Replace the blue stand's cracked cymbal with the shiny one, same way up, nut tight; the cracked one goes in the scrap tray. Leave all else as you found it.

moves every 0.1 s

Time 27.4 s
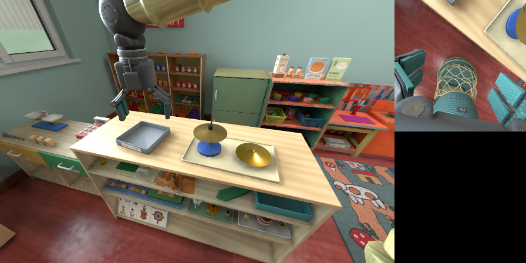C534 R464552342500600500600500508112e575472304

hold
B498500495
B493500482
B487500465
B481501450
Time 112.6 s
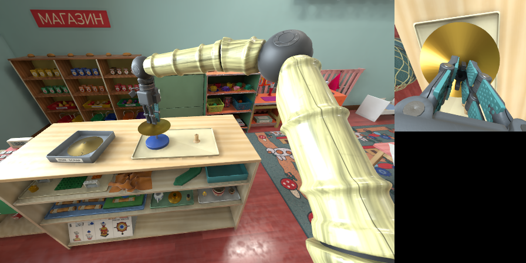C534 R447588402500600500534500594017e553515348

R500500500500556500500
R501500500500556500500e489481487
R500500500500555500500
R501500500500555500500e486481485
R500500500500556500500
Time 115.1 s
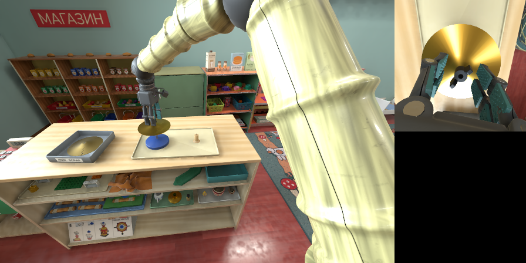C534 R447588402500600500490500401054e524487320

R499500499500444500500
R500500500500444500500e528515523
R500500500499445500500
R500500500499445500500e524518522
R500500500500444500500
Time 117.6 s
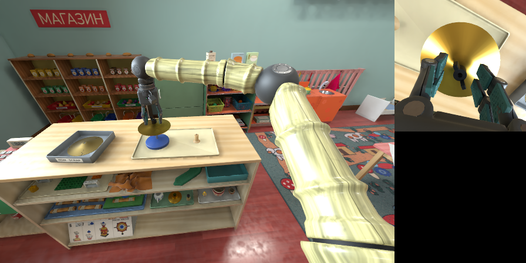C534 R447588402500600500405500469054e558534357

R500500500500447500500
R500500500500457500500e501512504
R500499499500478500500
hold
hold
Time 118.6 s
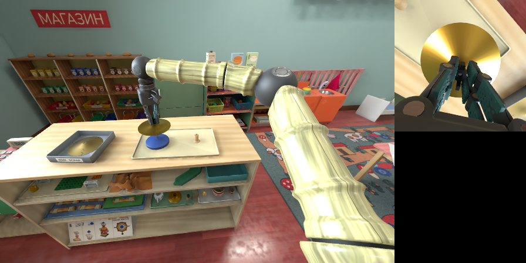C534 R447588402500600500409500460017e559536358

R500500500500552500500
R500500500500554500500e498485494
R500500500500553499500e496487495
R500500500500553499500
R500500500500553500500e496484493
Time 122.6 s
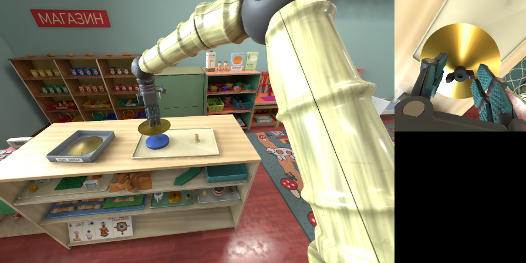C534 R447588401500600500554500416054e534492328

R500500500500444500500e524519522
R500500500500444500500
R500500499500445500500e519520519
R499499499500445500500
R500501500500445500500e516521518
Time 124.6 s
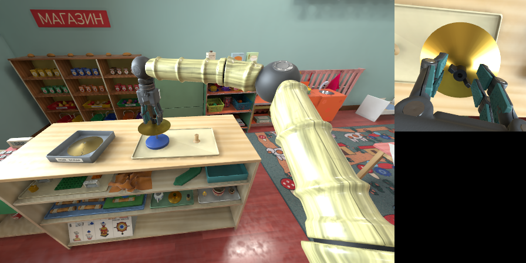C534 R447588402500600500400500504054e558532356

R500500500500447500500e502515506
R500499499501447500500
R500500500500447500500e501514505
R500500500500456500500
R500501500500477500500
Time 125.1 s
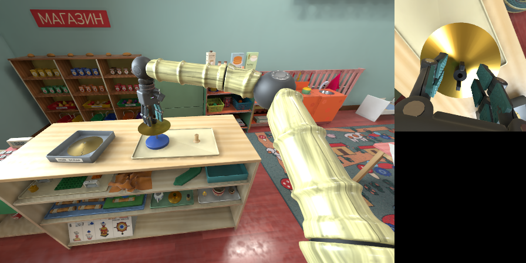C534 R447588402500600500433500425054e559539359

hold
hold
hold
R499500500500501500460
R499499499500503500460
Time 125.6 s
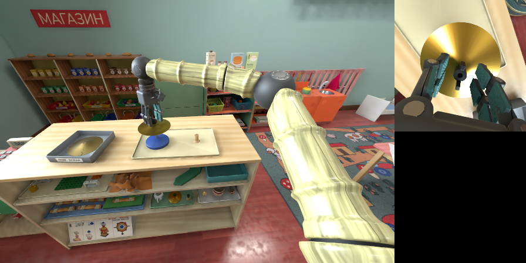C534 R447588402500600500434500425040e559539359

R500499499500512500460e500500500
R501500500500523500472
R500500499500537500500e499491497
R500500499500548500500e499489496
R500500499500552500500
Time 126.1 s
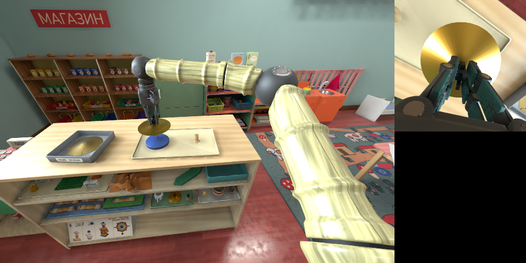C534 R447588402500600500403500477017e559536358

R500500499500553500500e498487495
R500500499500553500500
R500501499500553500500e497485494
R500501499500554500500e497486494
R500501499500553500500
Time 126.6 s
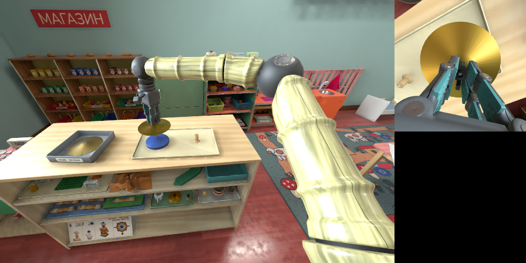C534 R447588402500600500428500570017e557528355

R500501499500553500500e496484493
R500501499500553500500
R500501499500553500500e495484492
R500501499500553500500
R500501499500554500500e493483491
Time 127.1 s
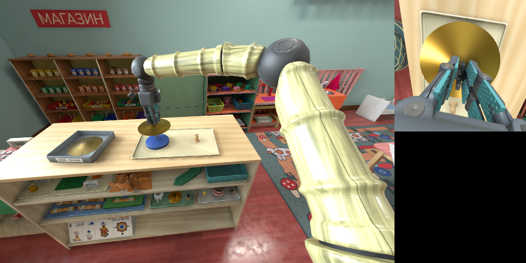C534 R447588402500600500519500598017e555519350

R500501499500555500500
R500501500499555500500e491482489
R500501500499555500500
R501501500500556500500e489481487
R500501499500556500500
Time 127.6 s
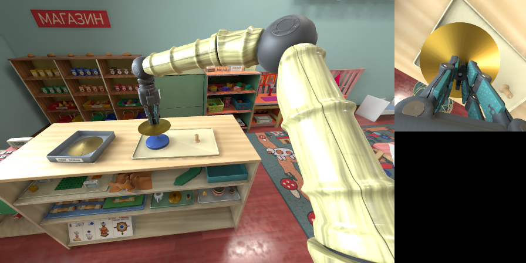C534 R447588402499600500594501533017e550508344

R500501500500556500500e486481485
R500501500500556500500
R501501500500556500500e483481484
R501501500500556499500
R501501500500556499500e479482482
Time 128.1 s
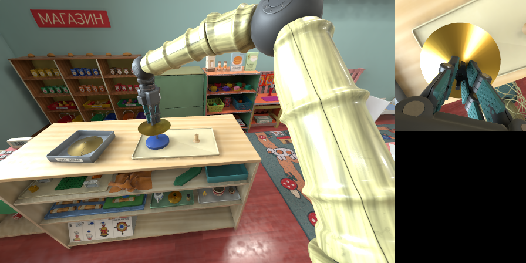C534 R447589402499600500576501435017e541498335

R501501500500556499500
R501501500500555499500e476483480
R501501500500555499500
R501501500500545499500
R501501500500524499500e488495491
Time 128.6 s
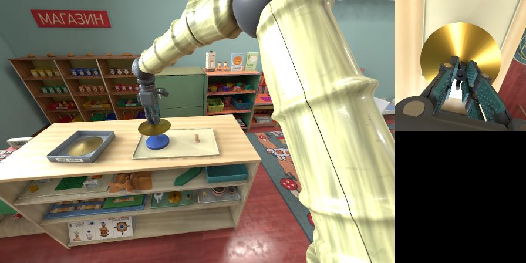C534 R447589402499600500494500400017e529489324

hold
hold
R501501500500498499537
R501501500500495499500
R501501500500484499500
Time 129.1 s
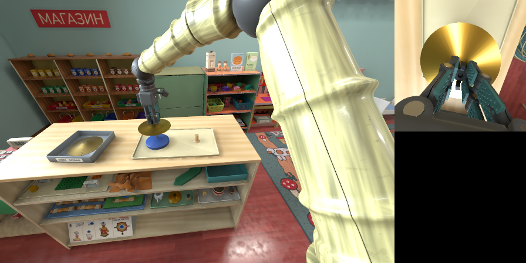C534 R447589402500600500497500400017e529489324

R501501500500470499500
R501501500500457500500e521512517
R500500499500448500500
R500500500500444500500e524518521
R499499500500444499500e522520521
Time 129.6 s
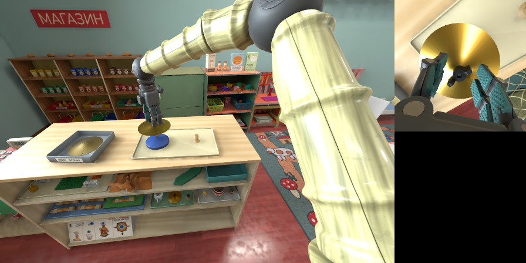C534 R447589402500600500575500434054e539496333

R499500500500444499500
R500500499500444500500e518520518
R500500499500445500500
R500500500500444500500e516522517
R499500500500444500500
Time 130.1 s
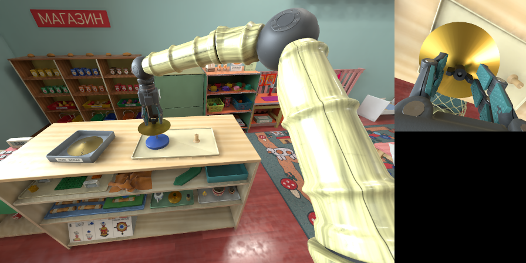C534 R447588401500600500595500533054e549506342

R499500500499444500500e512522515
R500500500500445500500
R500500500500445500500e510520513
R500500499500446500500
R500500500500449500500e507519511
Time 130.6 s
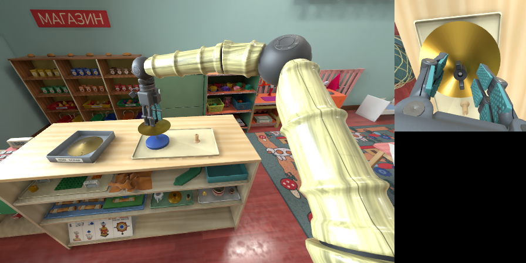C534 R447589402500600500521500598054e554517349

R499500499500466500500
R499500500500487500500
hold
hold
R500500500500501500460
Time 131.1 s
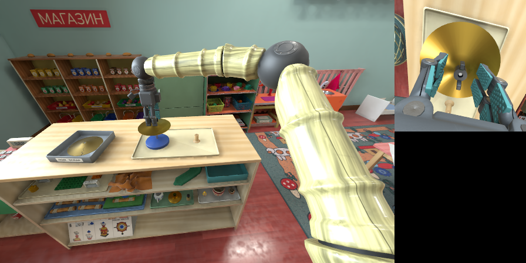C534 R447588402500600500501500600054e555520351

R500500500500501500460
R500500499500502500460
R500500500500504500462
R500501500500515500500
R499501500500528500500e495492496
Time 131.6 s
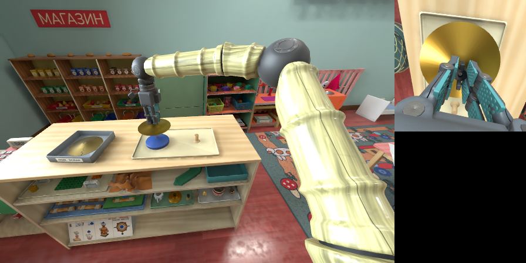C534 R447589402500600500518500598017e555519350

R499501500500542500500
R499502500500551500500e491484491
R499502500500555500500
R499503500500553500500e490483489
R500503500500534500500
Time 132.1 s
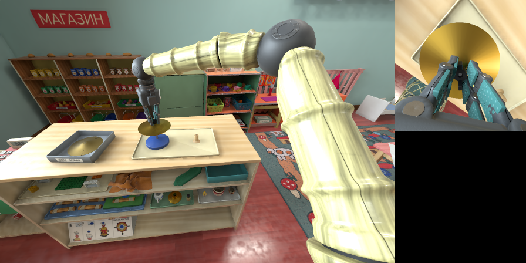C534 R447589402500600500587500549019e551510345

hold
R500503500499504500500
hold
R499503500500502500535
hold
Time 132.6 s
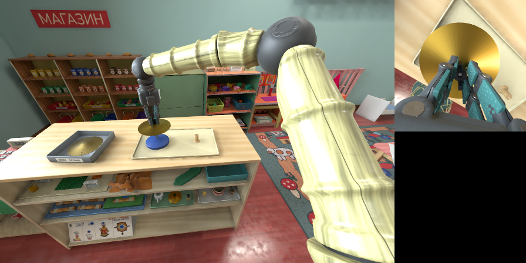C534 R447589402500600500589500545022e550509344

hold
R500500500
hold
hold
hold
hold
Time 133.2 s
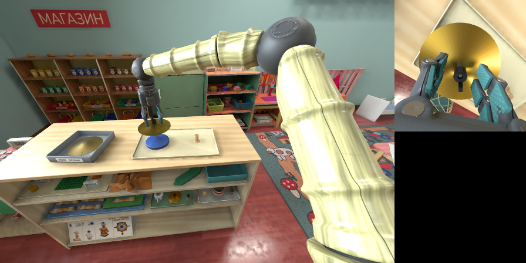C534 R447589402500600500590500544054e550509344

R500498499
R500495500
R500490500
R500481498
R501473496e501491494
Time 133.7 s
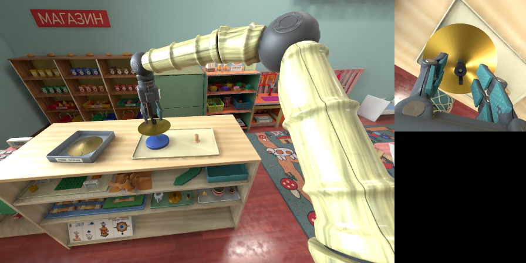C534 R447583401500600500590500544054e550507343

R502468491e505488492
R504467486e507485489
R505468481e509482487
R505471480e509484488
R505478484
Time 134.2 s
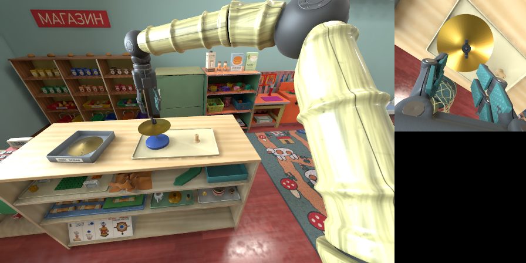C534 R449567393500600501590500544054e554499337

R503487489
R501494495
hold
hold
hold
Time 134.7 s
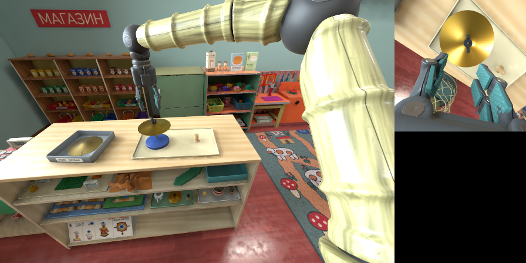C534 R450564391500600500590500544054e556497335

hold
hold
hold
hold
hold
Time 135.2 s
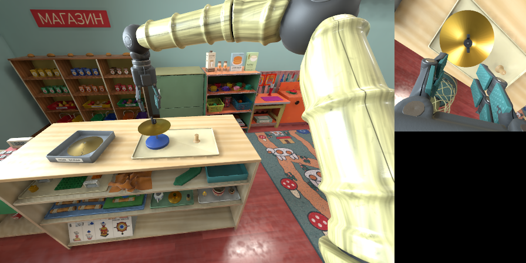C534 R450564391500600500590500544054e556497335

done
